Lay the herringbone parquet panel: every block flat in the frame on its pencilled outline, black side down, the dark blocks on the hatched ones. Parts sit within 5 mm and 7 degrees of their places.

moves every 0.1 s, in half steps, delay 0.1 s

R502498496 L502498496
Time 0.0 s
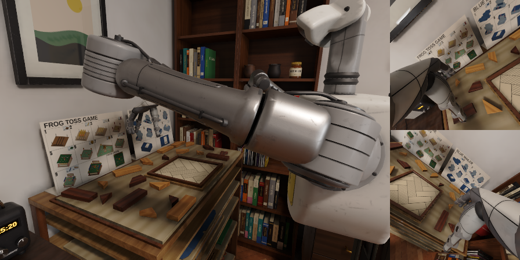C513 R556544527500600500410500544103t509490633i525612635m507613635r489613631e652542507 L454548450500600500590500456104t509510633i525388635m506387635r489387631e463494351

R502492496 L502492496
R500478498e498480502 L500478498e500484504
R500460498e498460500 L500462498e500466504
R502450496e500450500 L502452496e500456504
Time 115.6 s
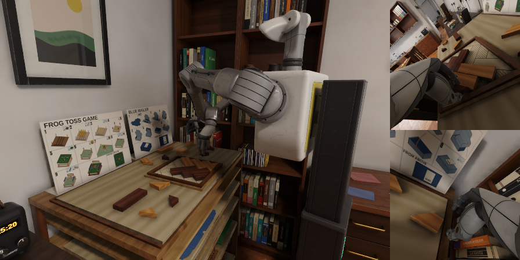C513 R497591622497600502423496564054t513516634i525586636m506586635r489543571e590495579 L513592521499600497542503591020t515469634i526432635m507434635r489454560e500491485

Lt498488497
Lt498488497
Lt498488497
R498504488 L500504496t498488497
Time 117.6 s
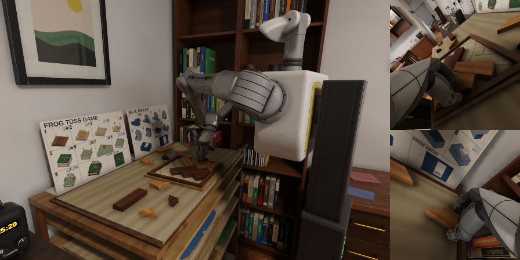C513 R494605616497600502424497564054t513516634i526586636m506586635r489543571e589507579 L512600519499600497544504590020t515469634i526432635m507434635r489454560e497498484

Rt501503500i500497500m500497500 Lt498493498i500503499m500503499
Rt501505500i500495500m500495500 Lt500499500i500501500m500501500
Rt501505500i500495500 Lt500501500i500499500m500499500
Rt501504500i500495500m500495500
Rt501504500i500495500m500495500 Lt500501500i500499500m500499500
Rt501504500i500494500m500495500 Li500499500m500498500
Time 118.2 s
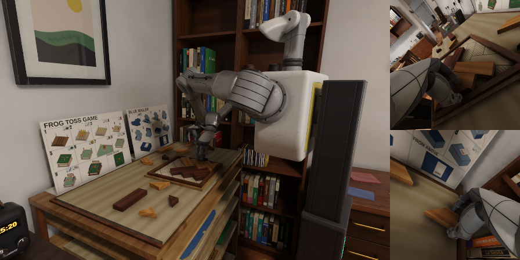C513 R494605616497600502424497564043t514521634i525581636m506581635r489543571e589507579 L512600519499600497544504590023t515471634i526431635m507433636r489454560e497498484

Rt500502500i500498500m500499500 Lt499504500i500495500m500495500
Rt501511498i499496499m500497499r500501498 Lt499507500i499492500m500488500r500502505
Rt501519496i499493498m500493497r500500497 Lt499509500i500489500m500488500r500503507
Rt502521495i499491498m500491497r500500497 Lt498510500i500489500m500488500r500502508
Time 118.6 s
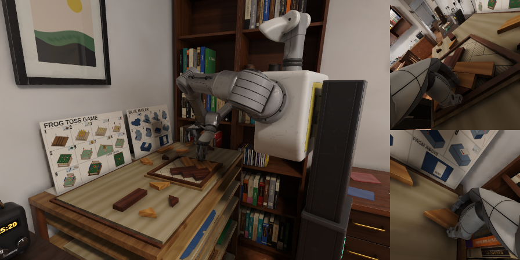C513 R494605616497600502424497564040t514522634i525578636m506579635r489544570e589507579 L512600519499600497544504590036t514476634i525424635m507424636r489455563e497498484

Rt502521495i499488498m500490497r500500497 Li500492500m500492500r500501506
Rt501520495r500500497 Lr500500504
Rt501520495r500500497
Rt501520495r500501497 Lr500500501
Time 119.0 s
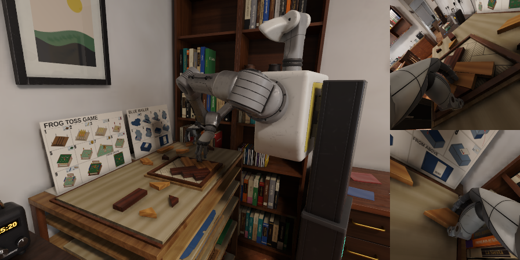C513 R494605616497600502424497564039t514523634i526578636m507578635r489544567e589507579 L512600519499600497544504590053t513484635i526415635m507414636r489457570e497498484

Rt501520495r500501497
Rt501520495r500501497
R500492498t501520495r500501497 L500492498
R500480498t501521495 L500482498
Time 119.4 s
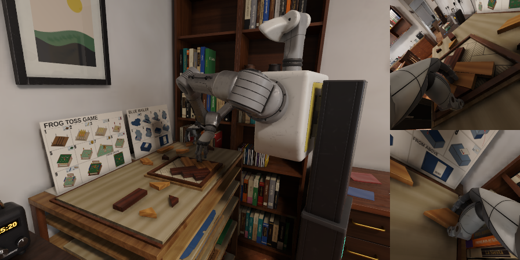C513 R494605616497600502424497564039t514523634i526578636m507578635r489545562e589507579 L512600519499600497544504590054t513485634i525415635m507414636r489457571e497498484

R502468496t501521495r500501498 L500470496
R502458496t501521495r500501499 L502462496
R502454484502498500500t501520495 L494464486500496500500
R501454460500494500500t501520495 L480478468500486500500
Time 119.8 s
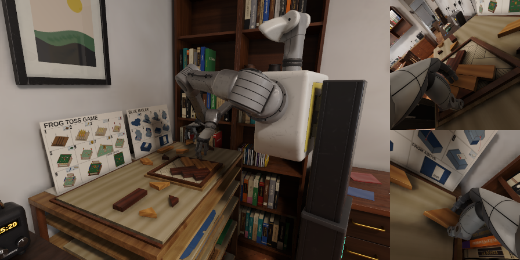C513 R494599616497600502424496564039t514523634i526578636m507578635r489546560e590503580 L512594519499600497544503590054t513485634i525415635m507414636r489457571e496494483

R501464428500486498500t501521495 L459490443500474500500
R501482400500480498500t501521495e508480500 L439498417500464500500
R500494378500476500500t501520495 L429500401500456500500
R500498372500476500500t501520495 L427498397498454500500
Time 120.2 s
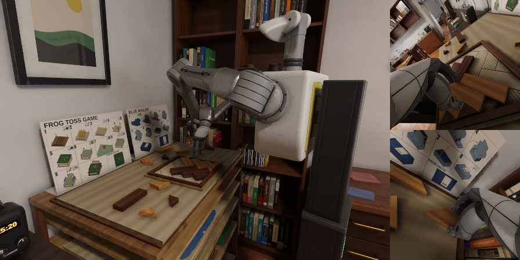C513 R494592600497600503417496555039t514523634i526578636m507578635r489546560e594496580 L502592505499600497523503597054t513485634i525415635m507414636r489457571e480489471

R502500372498474500500t501520495 L427498399498454500500e419492415
R504500374498474498500t501521495 L427500399498454498500e425492409
R502500374498474498500t501520495 L427498399500454498500
R500500372498474500500t501520495e476506494 L427498397500454500500
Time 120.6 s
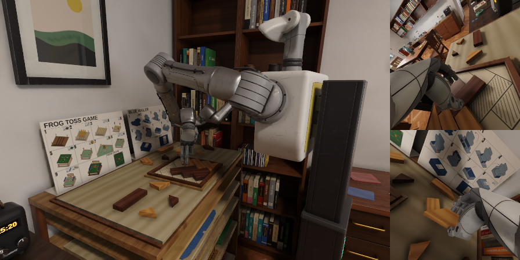C513 R495592573497600502408496539039t514523634i526578636m507578635r489546560e594497580 L486592484501600497489503599054t513485634i525415635m507414636r489457571e462486450

R502500372498476500500t501520495e470506492 L425500395498454500500e436510381
R502498374498476500500t501520495e464508490 L425500397498454500500e442518373
R502498372498474500500t501520495e456510487 L427500397498454500500
R502500374500474500500t501520495 L429498401500454500500e466518372
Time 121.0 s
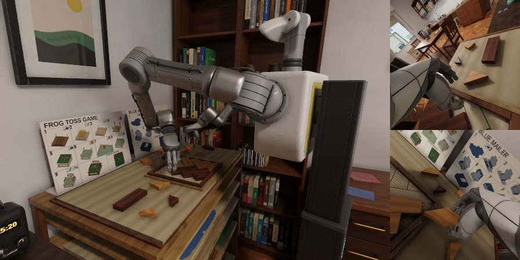C513 R494592546496600501402496521039t514523634i526578636m507578635r489546560e587499579 L470592462502600497455504589054t513485634i525415635m507414636r489457571e450487422

R502500376500474500500t501520495 L429498401500454500500e474524368
R502498376498474498500t501520496 L427500399500454500500e486518380
R502496376498476498500t501520496 L429498399498454500500e497512392
R504500378498476500500t501520495 L431498401498454500500e503522392
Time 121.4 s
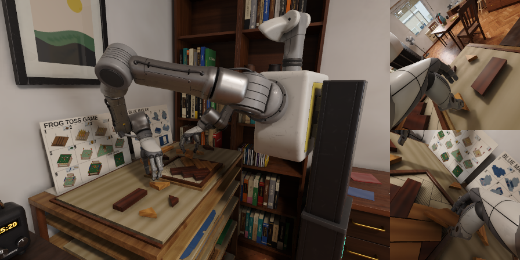C513 R495592518497600501400497502039t514522634i526578636m507578635r489546560e575501574 L453592440503600498427504569054t513485634i525415635m507414636r489457571e447490394

R504500376498474500500t501521495 L437498411500458502500
R504498376500474500500t501521495 L451500429500468502500
R504498378500476500500t501521495e425512449 L469500456498480502500
R504498380498476500500t501521495e427510445 L488500482
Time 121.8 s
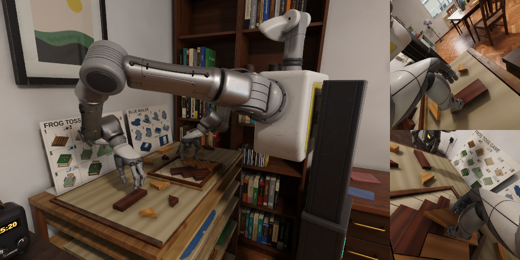C513 R495592491497600500401497483039t514522634i526578636m507578635r489546560e559504564 L441592423504600499411504546054t513485634i525415635m507414636r489457571e449492378

R505498392498478500500t501521495e435510445
R505498416498482500500t501521495e451508455 L504496502500500500500
R503498444498488502500t501521495e468502466
R504498474t501521495e486502486
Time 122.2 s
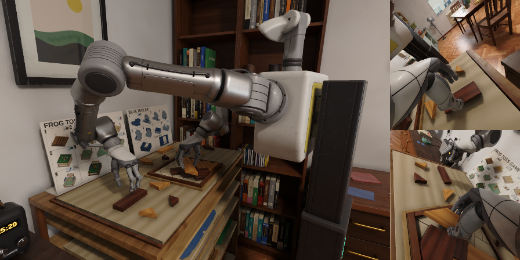C513 R495592470497600499405497469039t514522634i526578636m507578635r489546560e547505554 L439592422504600499410504544054t513485634i525415635m507414636r489457571e449493378

Rt501521495e498502498
R502498502500500500500t501521495 L504498502
Rt501521495
Rt501521495
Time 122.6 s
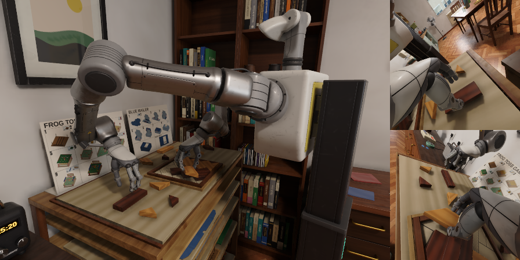C513 R495592468496600499405496468039t514522634i526578636m507578635r489546560e547505553 L440592422504600498410504544054t513485634i525415635m507414636r489457571e449492378

Rt501521495
Rt501521495
R504498504t501521495 L506496502
Rt501521495 L506496504
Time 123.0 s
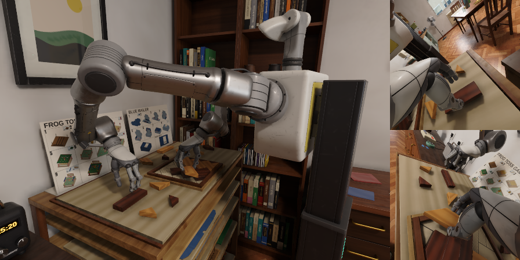C513 R495592468497600499405496468039t514522634i526578636m507578635r489546560e547505554 L440592422504600498410504544054t513485634i525415635m507414636r489457571e449492378

Rt501521495
Rt501521495
Rt501521495
Rt501521495 L502500498
R504510500t501521496 L498512486
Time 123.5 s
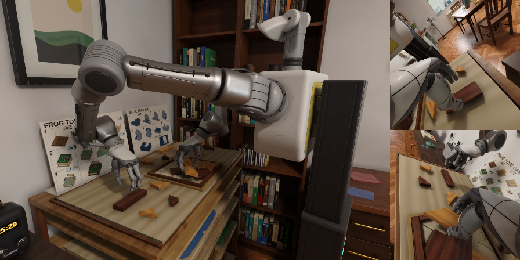C513 R495592469497600499405496468039t514522634i526578636m507578635r489546560e547505554 L440592422504600499410504544054t513485634i525415635m507414636r489457571e449492378

R502524500t501521496 L492526472
R502528500t501521495i499489497 L492534472
R502524500t501521495 L494536478
R504516504t501521495 L498534490
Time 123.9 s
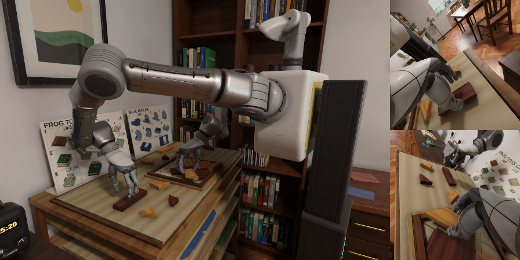C513 R495597468497600499405497468039t514522634i526577636m507578635r489546560e547511554 L438598417504600499410504544054t513485634i525415635m507414636r489457571e448496377

R506508506t501521496 L502530498
R506502508t501521496 L504524502
R506498508t501521496 L504518500
R506498506t501521495 L504508498
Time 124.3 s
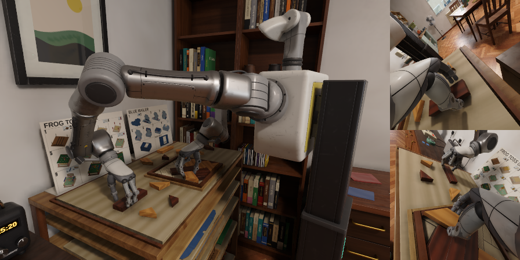C513 R495599470496600499405496468039t514522634i526577635m507578635r489546560e548512555 L438604416504600498410504544054t513485634i525415635m507414636r489457571e448499378

R506500504t501521495
Rt501521495 L502498500
Rt501521495
R502500500t501521495
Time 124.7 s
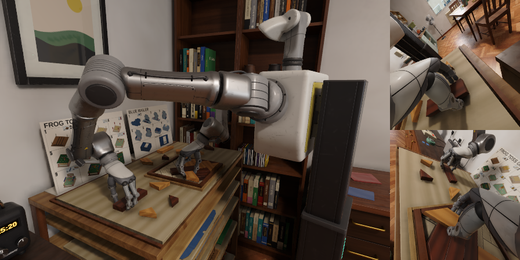C513 R496600470497600499405496468039t514522634i526578635m507578635r489546560e549512555 L438606416504600499410504544054t513485634i525415635m507414636r489457571e448500379

Rt501521495
Rt501521495
Rt501521495
Rt501517496i499492498m500493498 Lt500498500i500501500m500502500
Rt500506499i500497499m500497499 Lt501495500i500505500m500506500
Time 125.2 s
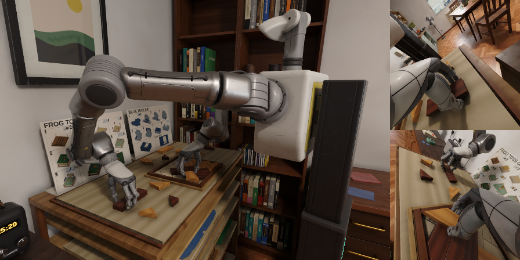C513 R496600470497600499405497468039t514522634i526578635m507578635r489546560e549512555 L438606416504600499410504544054t513484635i525415635m507414636r489457571e447500379

Rt500499500i500501500m500501500 Lt501495500
Lt501495500i500505500m500506500
Rt500499500 Lt501495500i500505500m500506500
Rt500499500i500501500m500501500 Lt501495500i500505500m500506500
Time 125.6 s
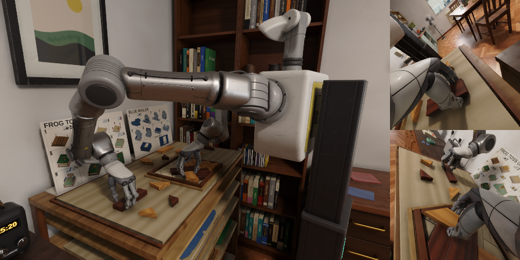C513 R496600470497600499405497468042t514521634i526579635m507580635r489546560e549512555 L438606416504600499410504544042t514479635i525421636m507421636r489457571e447500379

Rt500497500i500502500m500502500 Lt500500499i500502500m500501499
Rt499493500i500507500m500507500r500499503 Lt501491498i500503499m499505498
Rt499492500i500506500m500506500r500499506 Lt502481496i499507498m499508497r500500497
Ri500504500m500503500r500499506 Lt502474494i499510498m499512496
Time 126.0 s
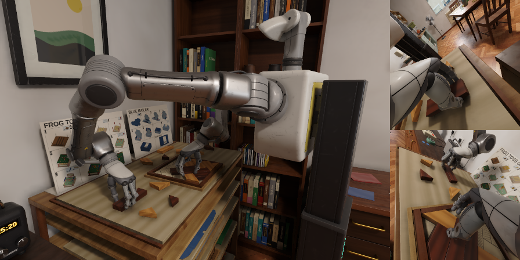C513 R496600470497600499405497468052t513516634i526585635m507585635r489545563e549512555 L438606416504600499410504544040t514479634i526422635m507422636r489457570e447500379

R504498502r500499506 L504496500t502475494r500500497
R504488502r500499505 L504486500t502476494i499511498r500500497
R502476500t500500499r500499504 L504472500t502477494m500513496r500500497
R502466498t500502500 L504462500t502477494r500500497
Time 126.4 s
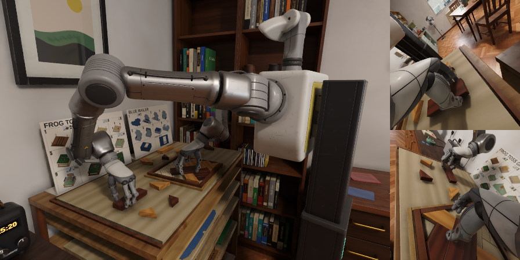C513 R496597471497600499405496468056t512513634i526586635m507585635r489544570e549510556 L438603416504600498410504544039t514477634i526422635m507422636r489457566e448499378

R504462502t500503500 L504456504t502477494r500499497
R506470524500496500500 L510454524500506500500t502477495r500499497
R507484554500490500500 L519456550500514500500t501477495r500499497e495478540
R509494590500484500500e561466547 L529472584500524500500t501477494r500499498
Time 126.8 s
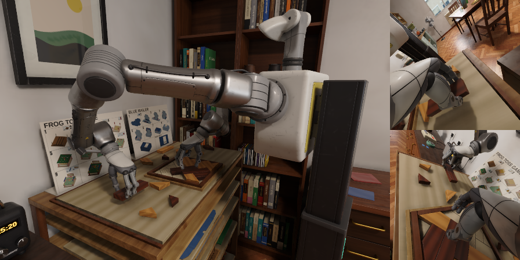C513 R496592474497600499406496466054t513516634i526586635m507585635r489544571e551505557 L439595419503600499412504547039t514477634i526422635m507422636r489456563e448495377

R512498616500482500500e579456559 L537488610500532500500t502476494
R512498628500480500500 L542496621500534500500t501476494m499512496r500498499
R512498628500478500500 L542496619500534500500t501476494
R512498624500478500500 L542498617500534500500t501476494
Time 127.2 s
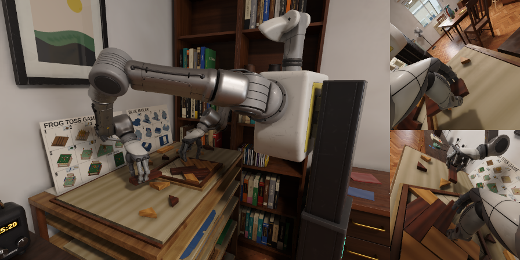C513 R498592499496600499412496452054t513516634i526586635m507585635r489544571e567497569 L446593443503600497425504566039t514477634i526422635m507422636r489454561e446494396

R512498624500478500500 L542498617500534500500t501477494
R512498626500478498500 L544498619502534500500t501477494
R512498628500480498500 L544498617502534500500t501476494e530514626
R512496626500480500500 L542498617502534502500t501477494
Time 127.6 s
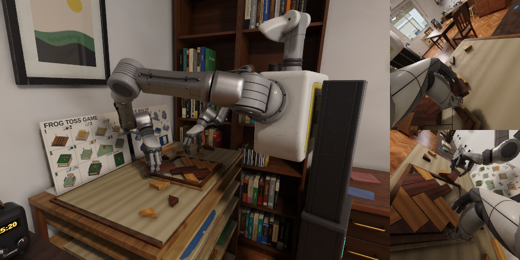C513 R500592526497600498421496438053t513516634i526586635m507585635r489544571e580487574 L455593469503600497444504583039t514477634i526422635m507422636r489453560e448497421

R512496624500478500500 L540496615502534502500t501477494
R512496624500478500500e500504502 L535496596502528500500t501477494
R510496620502480498500e508532512 L525498568502520500500t501477494
R511498600502484498500e510546516 L512498536502512500500t501477494
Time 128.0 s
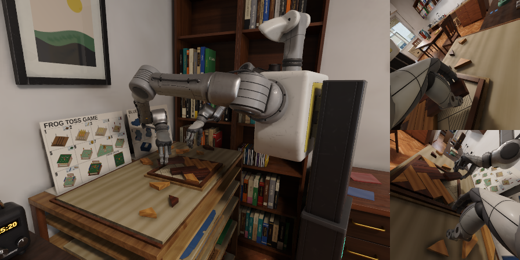C513 R503591557497600497434496425053t513516634i526586635m507585635r489544571e585485575 L463593493502600496466504594039t514477634i526422635m507422636r489453560e459501448

R509500570500488498500e506544512 Lt501477494
R504498534e498530506 Lt501477494
R500498508502498498500e494516500 Lt501477494
Re492508498 Lt501477494
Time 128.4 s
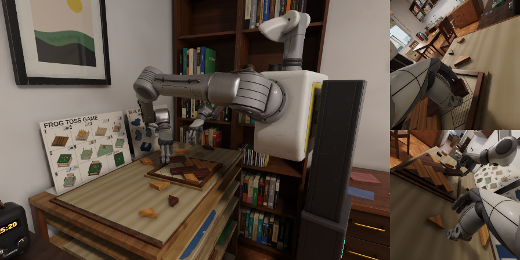C513 R504591567498600497438496422053t513516634i526586635m507585635r489544571e587491577 L464593495502600497468504595039t514477634i526422635m507422636r489453560e460501449

Lt501477494
Lt501477494
Lt501477494
R500498496 Lt501477494
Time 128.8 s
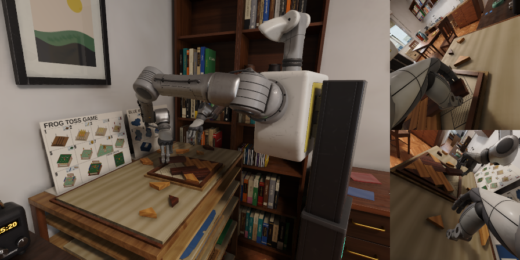C513 R504591567498600497438497422053t513516634i526586635m507585635r489544571e587491577 L464593495502600497468504595039t514477634i526422635m507422636r489453560e460501449

R498498494 L500500494t501477494
Lt500477494
L500498496t500477494
Lt500477494
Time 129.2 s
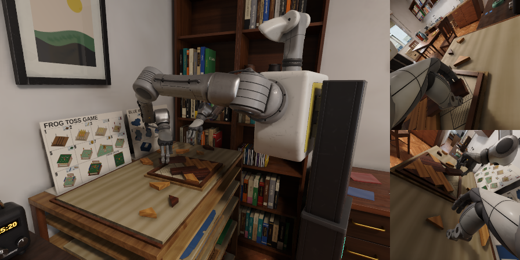C513 R503591567498600497438497422053t513516634i526586635m507585635r489544571e586491577 L463593494502600497468504595039t514477634i526422635m507422636r489453560e459501449

Lt500477494
L500504498t500477494
L500516496t500477494
L500526496t500477494
L500526496t500477494
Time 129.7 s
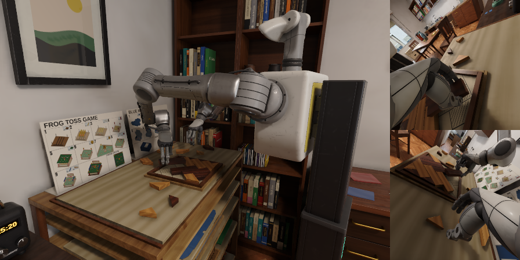C513 R503591567498600497438497422053t513516634i526586635m507585635r489544571e586491577 L463597494502600497468504595039t514477634i526422635m507422636r489453560e460503450

L502520496t500477494
L506510494t500477494
L508504494t500477494
L510500494t500477494
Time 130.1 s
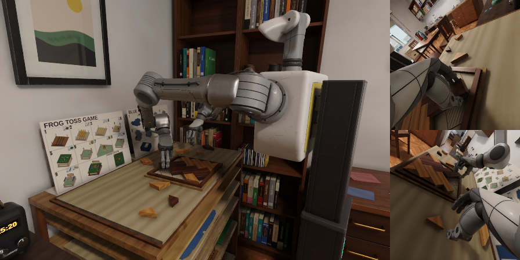C513 R503591567498600497438497422053t513516634i526586635m507585635r489544571e586491577 L464600494502600497468504595039t514477634i526422635m507422636r489453560e460506450

L508498494t500477494
L506500494t500477494
L504504496500500500500t500477494
L502510496t500477494m500512496
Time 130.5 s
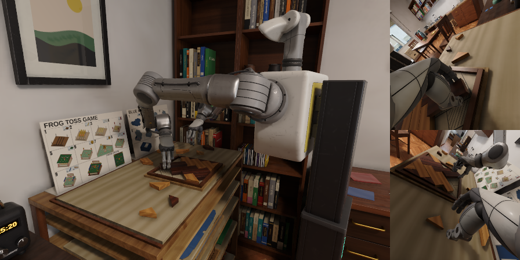C513 R503591567498600497438497422053t513516634i526586635m507585635r489544571e586491577 L465601493501600497467503595039t514477634i526422635m507422636r489453560e460506450

L502514498t500477494
L500514498t500477494
L500508496t500477494
L502502496t500477494
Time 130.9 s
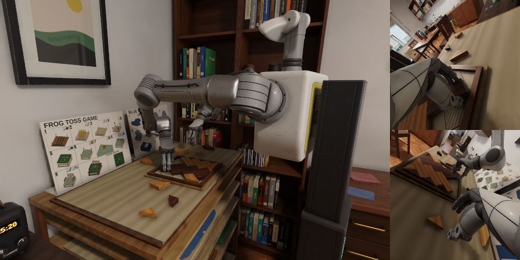C513 R503591567498600497438497422053t513516634i526586635m507585635r489544571e586491577 L465604493502600497467504594039t514477634i526422635m507422636r489453560e460508450

Lt500477494
Lt500477494
Lt500477494
Rt500503500i500497500m500497500 Lt500487498i499506499m500507499
Rt501505500i500495500m500495500 Lt500499500i500501500m500501500
Ri500495500m500495500 Lt500501500i500499500m500499500
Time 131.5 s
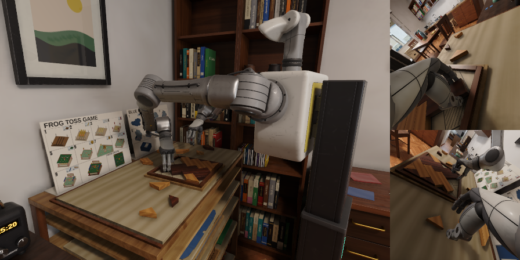C513 R503591567498600497438497422049t513518634i526583635m507583635r489544571e586491577 L465604493502600497467504594040t514479634i526422635m508422636r489453560e460508450

Rt501504500i500495500m500495500
Rt501504500i500495500m500496500 Lt500500499i500499500m500499500
Rm500497500 Li500499500m500499500
Rt500501500i499499500m500499500 Lt499504500i500496500m500496500
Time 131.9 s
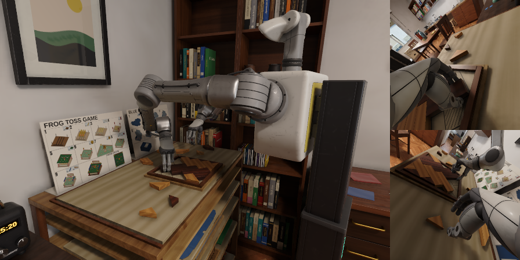C513 R503591567498600497438497422039t514523634i526578635m507578635r489544571e586491577 L465604493502600497467504594044t514480634i526421636m508421636r489453560e460508450

Rt500508499i499496499m500495499r500500499 Lt499506500i500494500m500493499r500502505
Rt500501500i500499500m500499500r500500501 Lt499504501m499495500
Rt500505500i500497500m500498500r500499500 Lt500501500m499497500r500501506
Rt500498501i500502501m500502501r500500501 Lr500501506
